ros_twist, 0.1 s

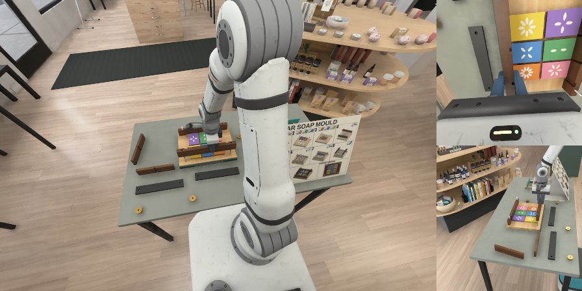R 450 84 940, 0 0 -100, 100 0 0, 18. Base. Camera -4 137 1563, 59 -11 -80, -18 -98 0

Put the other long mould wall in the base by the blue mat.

twist: {linear: {x: -0.002, y: 0.004, z: -0.023}, angular: {x: 0.00, y: 0.00, z: 0.00}}
gripper: {position: 0.000}
cmd_vel: {linear: {x: 0.000, y: 0.000}, angular: {z: 0.00}}
